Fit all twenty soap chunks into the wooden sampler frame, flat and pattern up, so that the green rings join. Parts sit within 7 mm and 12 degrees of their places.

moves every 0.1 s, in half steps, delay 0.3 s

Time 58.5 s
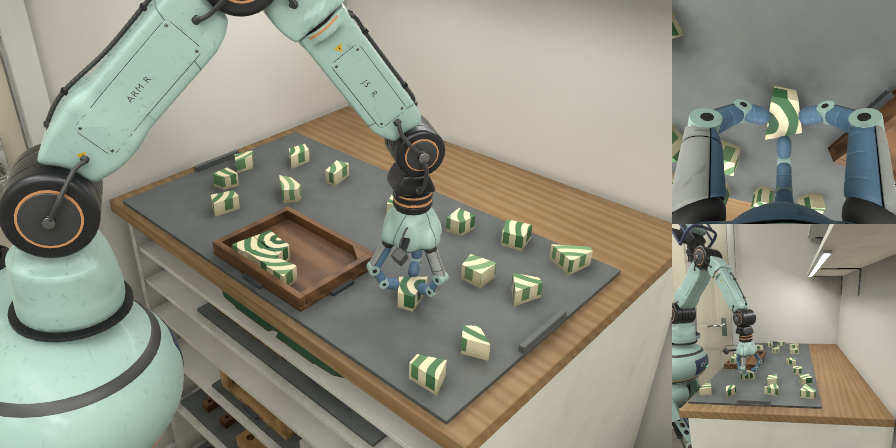C532 R526669476500600500431500573036t500474634i522514634m478513633e470540464

R500468500
R498454502
R490448507500512502500
R477448517500528502500
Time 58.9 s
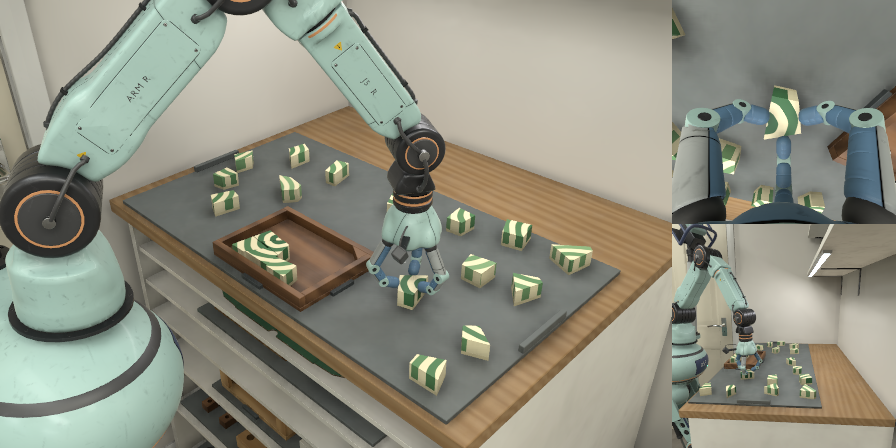C532 R526667476500600500432500573035t500474633i522514633m478512633e470539464

R454468533500554500500i492494495m508497496
R433488550502578500500t500507496i491493494m509496495
R420498559502592500500t500508496m510495495
R418500563500598500500i490492493m510495494
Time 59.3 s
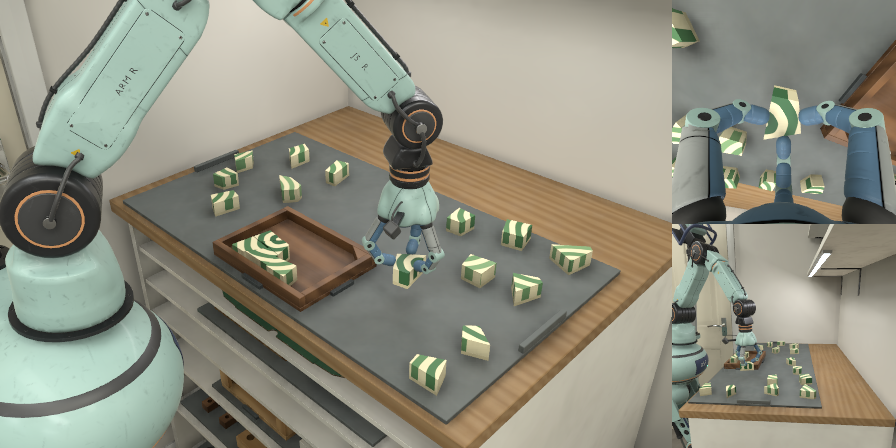C532 R523657478499600500439500579035t500474633i522514633m478512633e463533464

R418500563500600502500
R416500563502602502500
R416500563502602502500
R414500563502600502500
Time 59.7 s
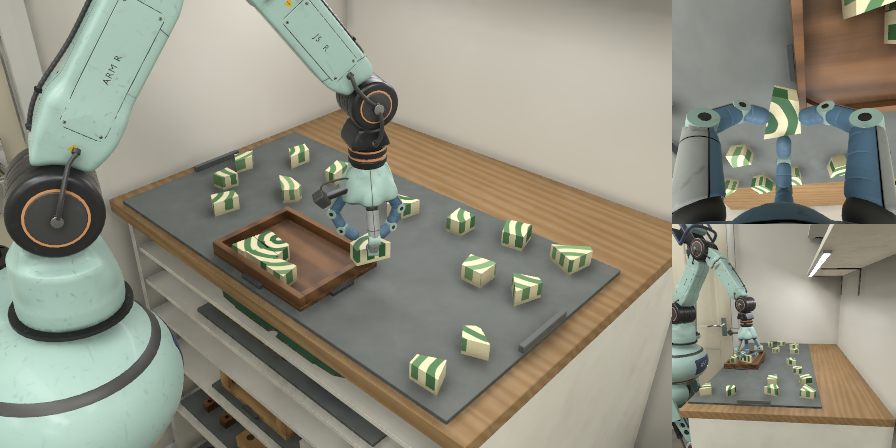C532 R508655489501600500499500600035t500474633i522514633m479512633e453528468

R418500559502596502500
R424502555502592502500
R441508542500570502500
R462514528500546502500
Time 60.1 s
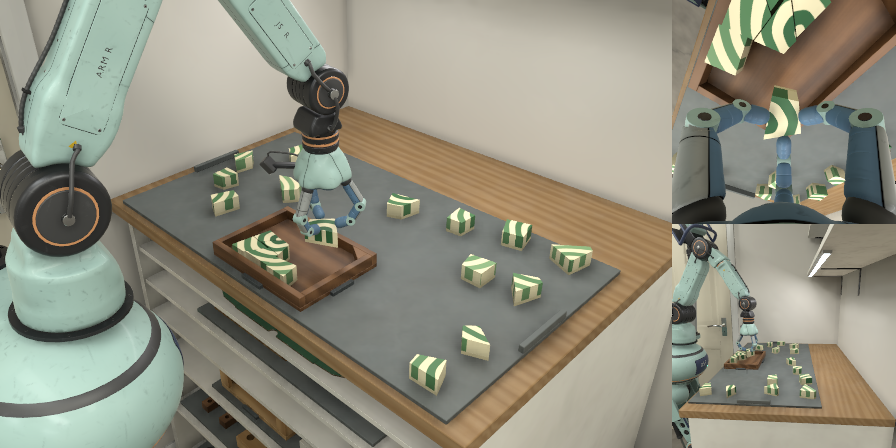C532 R489655503501600499568500573035t500474633i522513633m479512633e444525473

R483512515502524502500
R496506506
hold
hold
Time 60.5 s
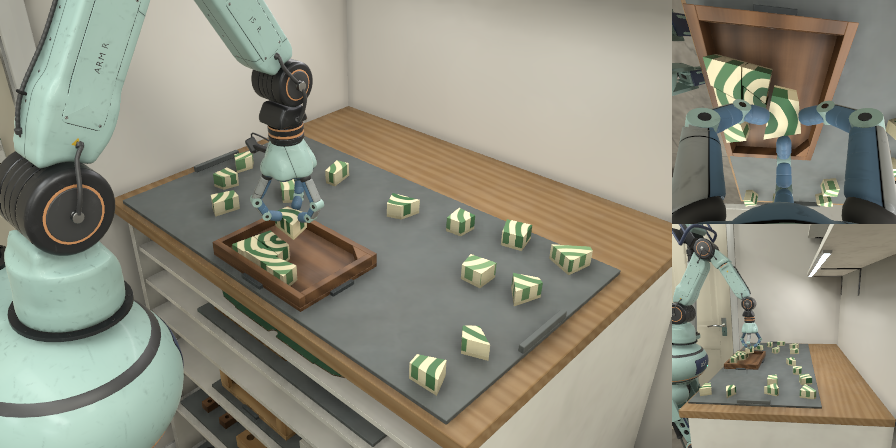C532 R476657512500600498596500528035t500474633i522513633m479512632e439524477

hold
R500500500500492500500
R500502500498482502500t500508495i491491494m510495495
R500504500498486502500
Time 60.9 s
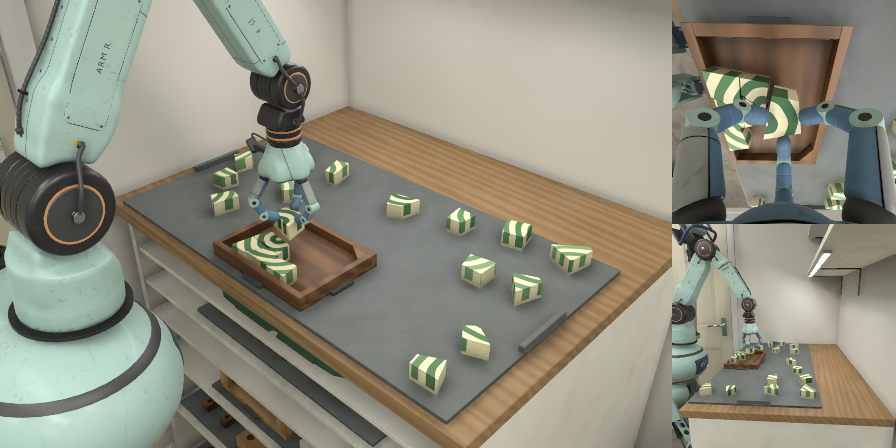C532 R476658513500600499597501525035t500474633i522513633m479512632e440525477

R500506500
R500508500
R500508500
R500510498
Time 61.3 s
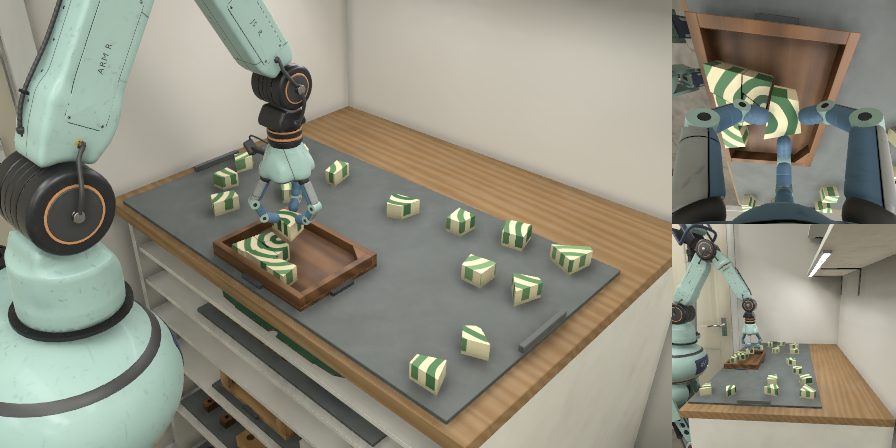C532 R476658513499600498594502533035t500473633i523513633m479512633e440525478

R498510498500504500500
R496510498
R498510498
R500510500
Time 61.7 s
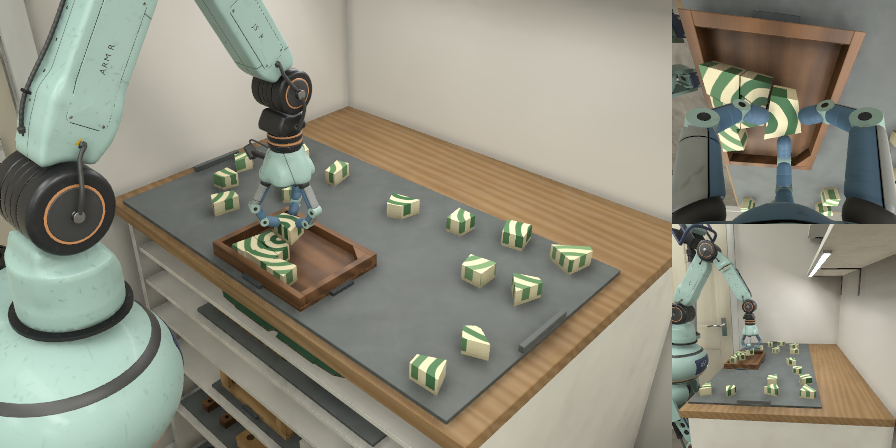C532 R476660513499600498594502533035t500473633i523513633m479512633e441526479

R500510500
R498510500
R498510498500502498500
R498510498
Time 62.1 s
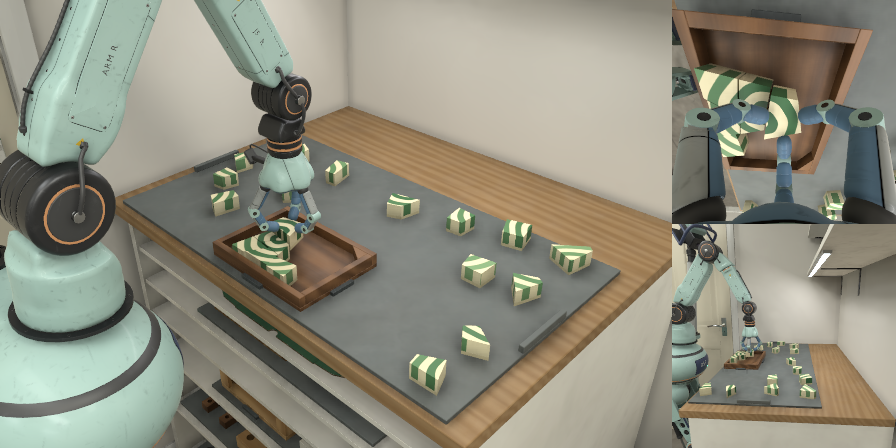C532 R475663513499600498595502532035t500473633i523513633m479512633e442527480

R498510498500504500500
R498508500
hold
Rt500509495m508495495
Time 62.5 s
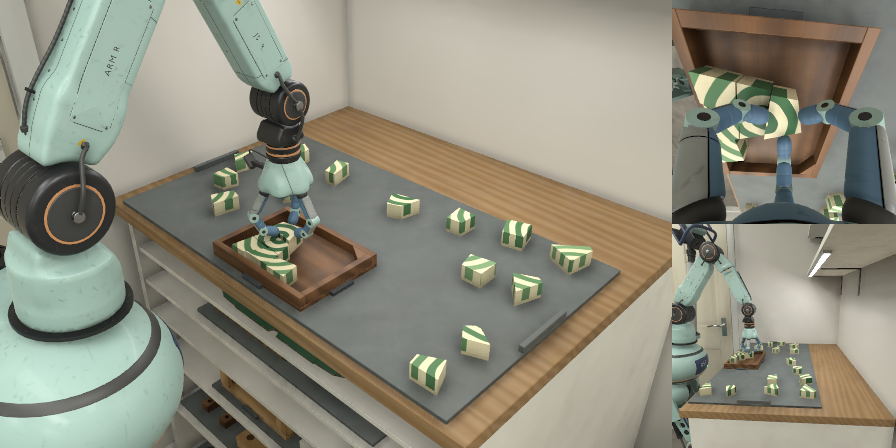C532 R475665512500600498595501531035t500473633i523513633m479512633e443528481

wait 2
Rt500504498i495496497m504498498
R500498500t500499500i501500500m500501500
R500494500t500497500i502501500m498501500
R500488500t500495500i504502500m496502500
R500478498i504503500m494503500
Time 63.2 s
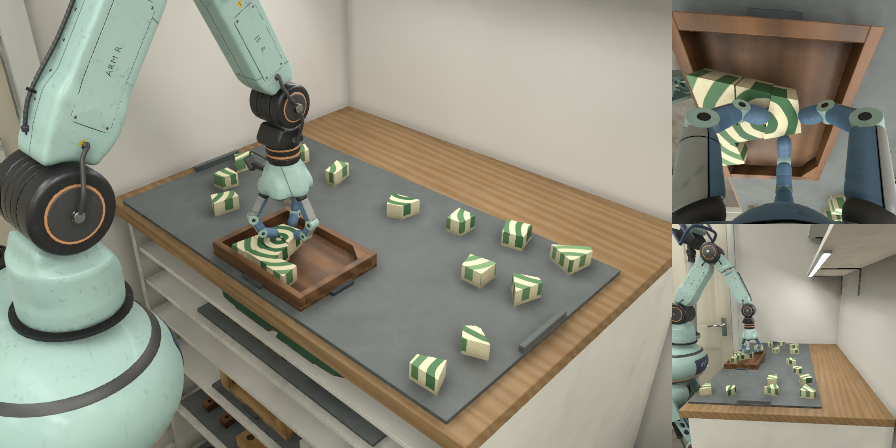C532 R475666512499600498596501529035t500473633i523513633m479512633e444528482

R500466498
R506464492500502500500
R519474481500506500500
R543486461500514500500
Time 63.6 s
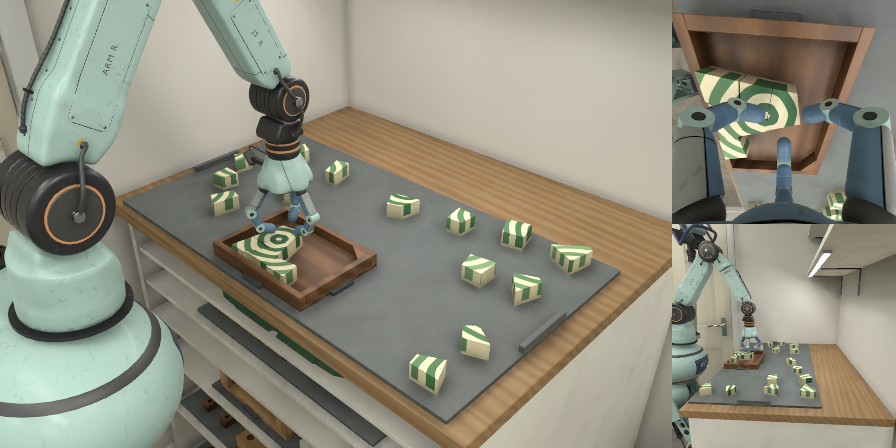C532 R475662512499600498596501529044t500469633i526515633m475514633e442527480

R566494438500522500500t500501500
R581500425500528500500
R585500419498530500500
R587500417498530500500
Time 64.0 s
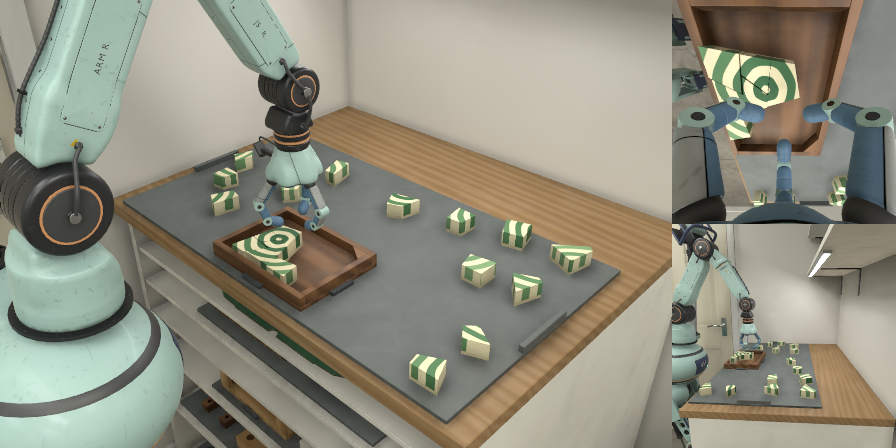C532 R481657506499600499597501522047t500468633i527515633m474515633e441524475

R587500417500530498500
R587502417498530498500
R587502417498530498500
R587500417498532498500
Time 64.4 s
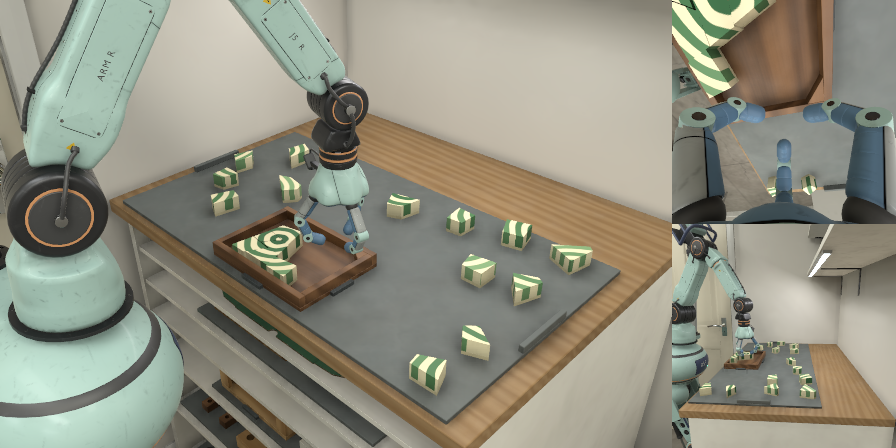C532 R500657488498600499600502500046t500469633i527516633m473515633e449526468

R587500417498532498500
R587500415498530498500
R587500417500530498500
R585500419500530498500
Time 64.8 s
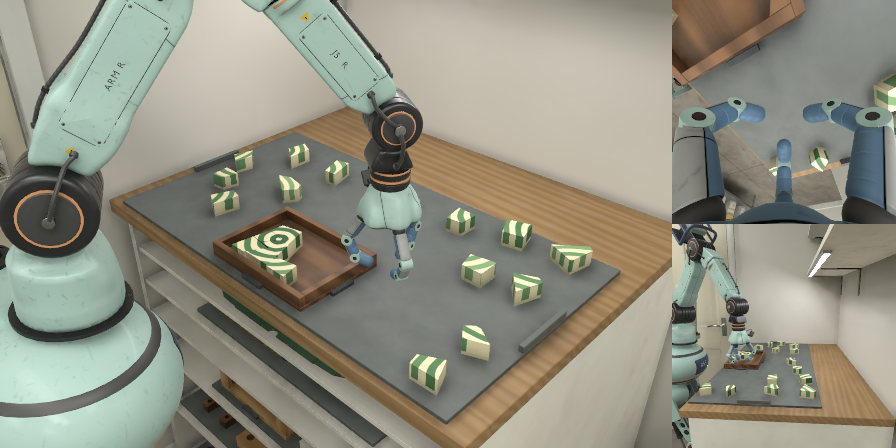C532 R519657470499600499597501476046t500469633i527516633m473515633e459530461

R583502421498528500500
R568506436498524500500
R545512457500516498500
R523512477500508498500
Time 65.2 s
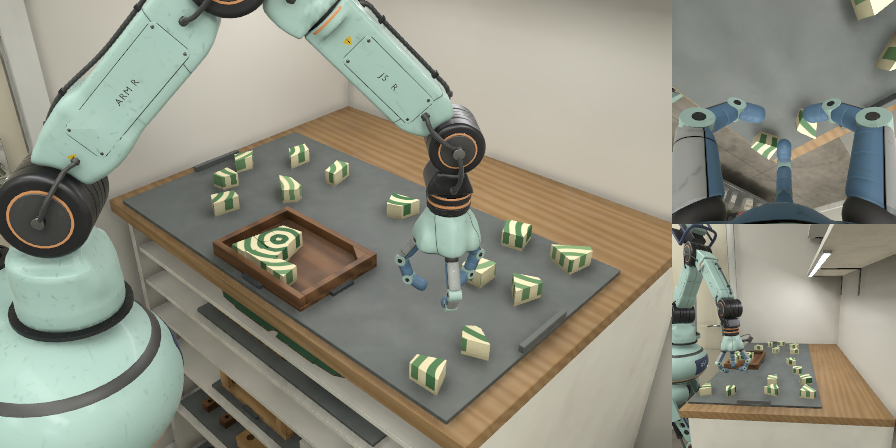C532 R538657452499600500589501455046t500469633i527516633m473515633e470537453

R508506493
hold
hold
R500510500t500499500i499499499m501500500
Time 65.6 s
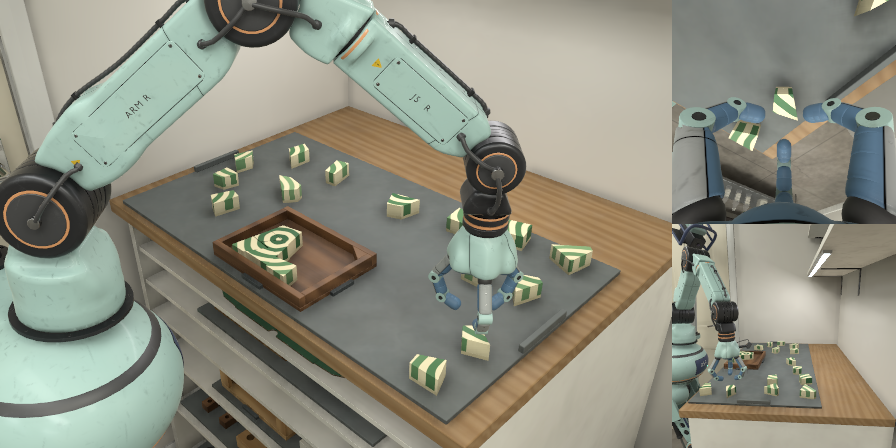C532 R546659444498600500584502446046t500469633i527516633m473515633e477544448

R500524500t500501500i496498498m504498499
R500534502t500502500i498499500m501499500
R498540502t500502499i496498499m503498499
R498534500t500501500i501500501m499500501
